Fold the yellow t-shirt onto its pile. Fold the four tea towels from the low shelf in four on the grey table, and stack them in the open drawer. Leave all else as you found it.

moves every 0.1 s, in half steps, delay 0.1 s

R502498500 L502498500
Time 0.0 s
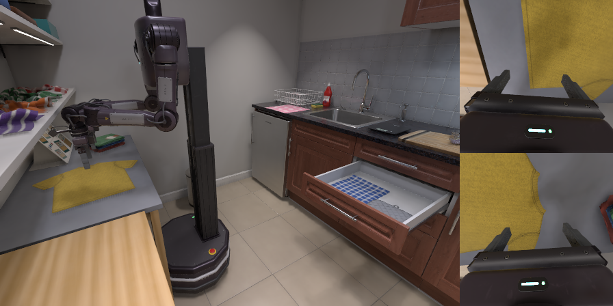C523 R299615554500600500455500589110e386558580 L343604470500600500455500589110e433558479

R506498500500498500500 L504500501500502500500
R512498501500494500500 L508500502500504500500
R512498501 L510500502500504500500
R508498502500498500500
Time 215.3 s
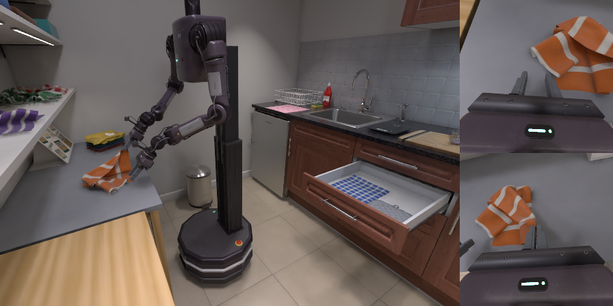C523 R347618543440571463454507588002e410540637 L375633489437571469453497588037e489556492

R479522548498500500500e488480522 L480504536e469502517
R479524548 L481504534e469502515
R481526541 L482504529
R485526535 L487504528
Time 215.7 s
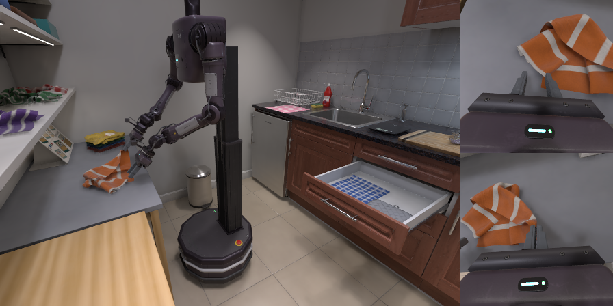C523 R341623553440570462454508588002e408536642 L370634497436571469453497588037e482556496

R488522530498500500500 L490502522
R490520524 L494502517
R494516517 L495500513
R497510512 L496502507
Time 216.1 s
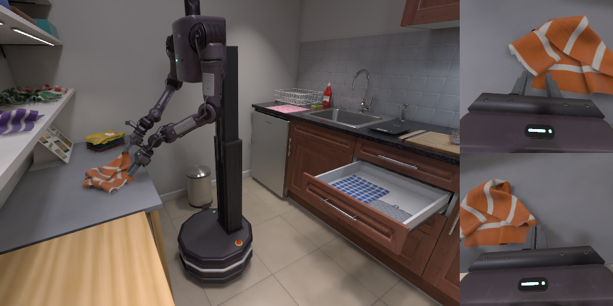C523 R338628560440570462454509588002e408535642 L367635502436571469453497588037e478556499

R499504506 L499500504
hold
hold
hold
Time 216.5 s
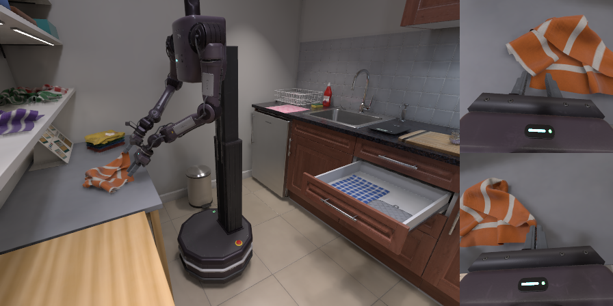C523 R337629561440570462454509588002e407535642 L366635503436571469453497588037e477556500

hold
hold
R503498497 L503498497
hold
hold
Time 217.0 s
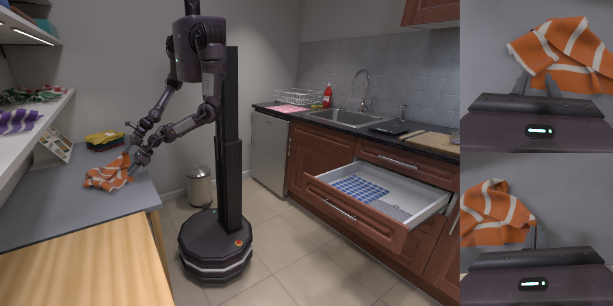C523 R338629561440570462454509588002e408535642 L366635502436571469453497588037e477556500

hold
L504510501500500500497
L505520505
L505522505
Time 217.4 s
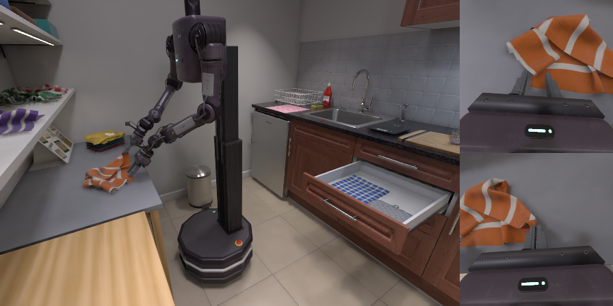C523 R338629560440570462454509588002e408535642 L367637502436571469453497588037e476556500

L505522503
L503518503
L502512500
L502510499
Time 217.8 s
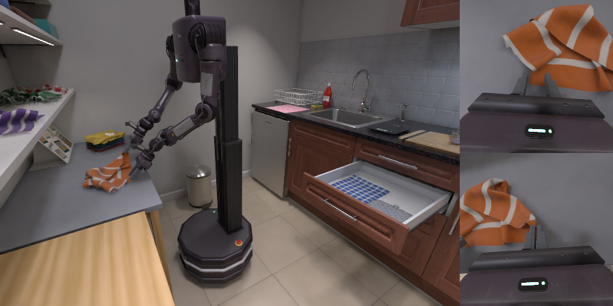C523 R338629561440570462454509588002e408535642 L367642504436571469453497588034e474556502

L502508499
L500508498
L500506498500500500495
L500502500
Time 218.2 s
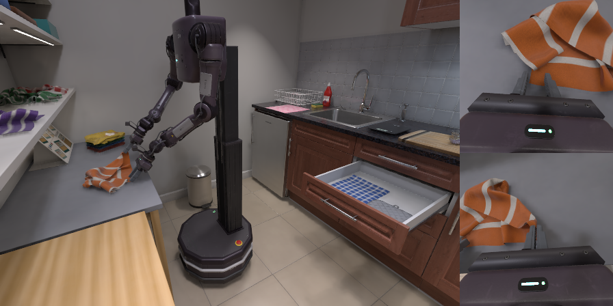C523 R338629561440570462454509588002e408535642 L367644503436571469453497588034e472555503

L501502502500500500489
R502498499
R502498499 L500502500500500500490
L500502500
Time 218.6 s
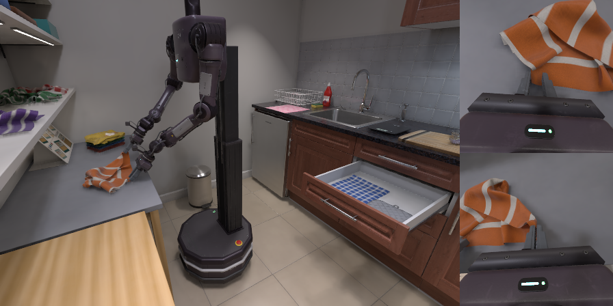C523 R338629561440570462454509588002e408535642 L366644504436571469454496589017e472555503

L502502500500500500496
hold
L502502500500500500496
hold
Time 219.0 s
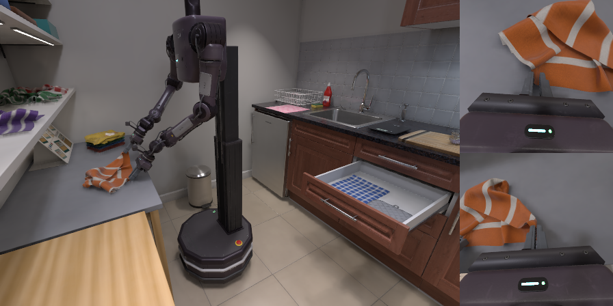C523 R338629560440570462454509588002e408535642 L366644505436570470454496589006e471555503

L502502500499500498495
L501504502
L501504502500500500500
hold
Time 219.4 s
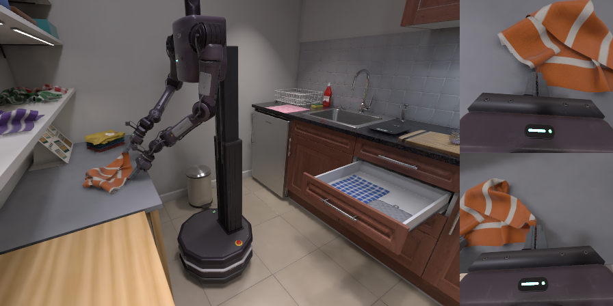C523 R338629560440570462454509588002e408535642 L366644505436570469454497589002e470555504

hold
hold
Le492500490
Le486500472
Le483500463
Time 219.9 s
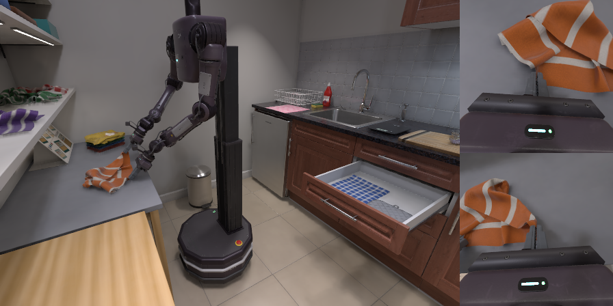C523 R338629560440570462454509588002e408535642 L366644505436570469453497588002e470555503

Le481498462
Le479496462
Le476494463
Le476492463
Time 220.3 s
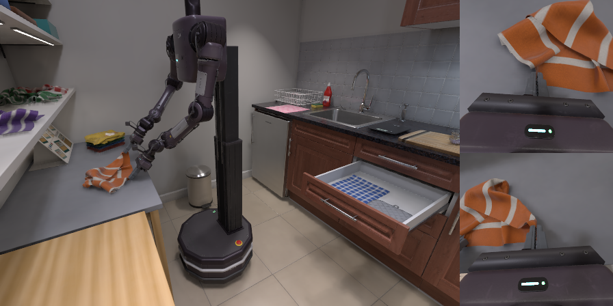C523 R338629560440570462454509588002e408535642 L366644505436570469453497588002e466555495

Le474492465
Le473490466
Le472488470
Re514508495
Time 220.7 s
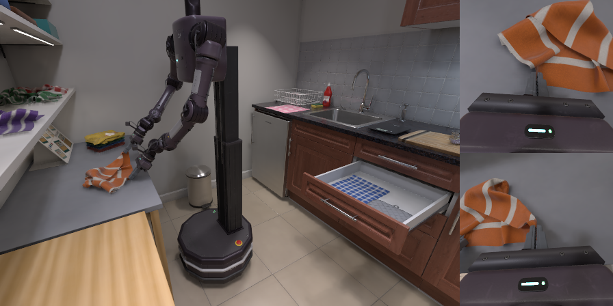C523 R338629560440570462454509588002e408535642 L366644505436570469453497588002e461553487

Re535518492
Re547524487
R502498499e550524484
Re551524480
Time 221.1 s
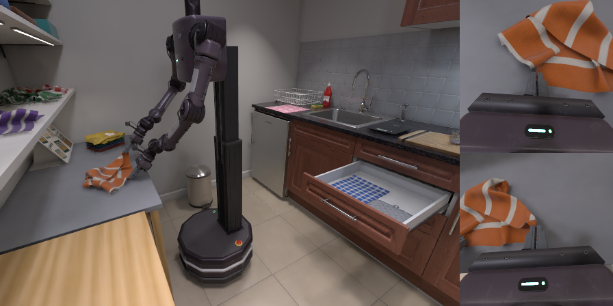C523 R338629560440570462454509588002e414538641 L366644505436570469453497588002e460552485

Re552526474
Re551524472
Re550522467
Re549522463 L502502500
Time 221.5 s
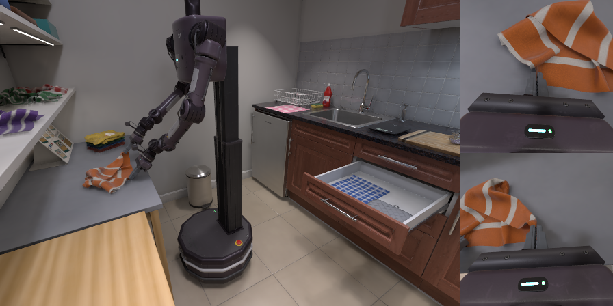C523 R338629560440570462454509588002e426543636 L366644505436570469453497588002e459552485

R504494499 L504496499
R505486495502500500500e516504494 L507488498
R506476493503500503500e511500499 L508474494e507496471
R511468490505500503500 L511464490e509494463
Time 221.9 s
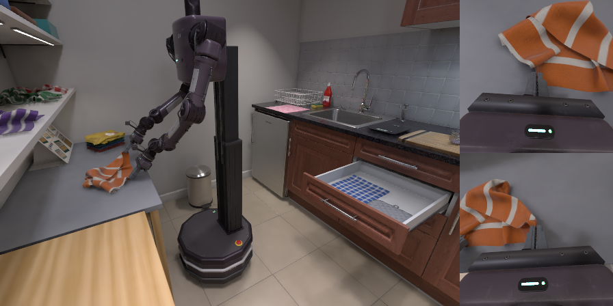C523 R338628560440570462454508588002e433546631 L366643505436570469454497589002e460552483

R514460487505500503500 L514454487
R510452484 L516446485
R509446482502500500500 L515436481
R507436481 L514428479
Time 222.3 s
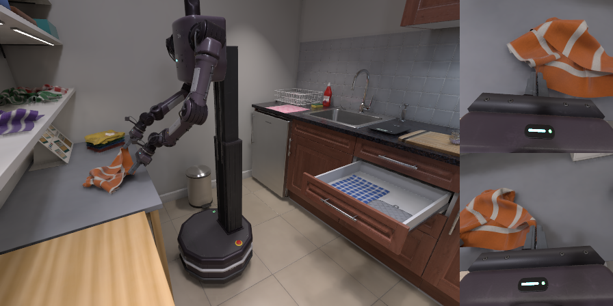C523 R340620557439570464453505588002e436545633 L368633503436571470454496589002e464551474

R505432479 L512422476e514480446
R503430478 L513420474e509478447
R502426478 L511420472e512478452
R502426478 L507420471e511478457
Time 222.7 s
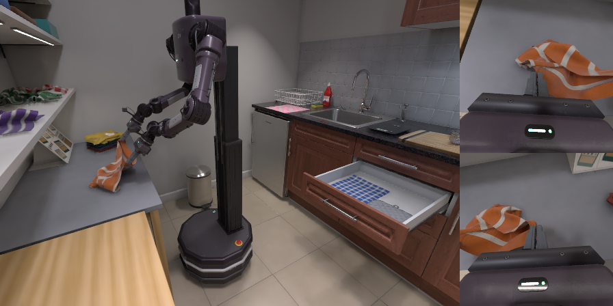C523 R341605553439571465453504588002e437544634 L371616498436571470454496589002e468547462

R499426479 L505418470500498500500e510478459
R497426479 L503418470e509478463
R497428479 L503420470e513478466
R497428479 L502420469e514478470
